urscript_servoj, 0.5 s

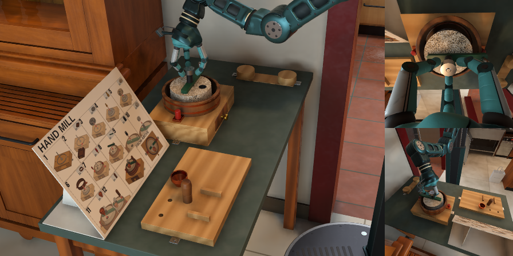R joints 34 41 67 37 -93 116, 557 -241 990, -1 0 -100, -79 -61 1, 38, tips 0 -28 153, 23 13 153, -24 14 153. Torso joints 775. Base. Camera 504 1232 1785, 3 -82 -57, -100 0 -6
servoj([0.5879, 0.7127, 1.1719, 0.6467, -1.6186, 2.0183])
rq_move(189)
set_thumb([0.000, -0.028, 0.153])
set_index([0.023, 0.013, 0.153])
set_middle([-0.024, 0.014, 0.153])
set_torso([0.775])
set_base([0.000, 0.000, 0.0000])

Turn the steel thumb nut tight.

servoj([0.5905, 0.9181, 0.7526, 0.6833, -1.8802, 1.3522])
rq_move(230)
set_thumb([0.000, -0.019, 0.151])
set_index([0.014, 0.009, 0.150])
set_middle([-0.014, 0.008, 0.150])
set_base([0.000, 0.000, -0.0001])
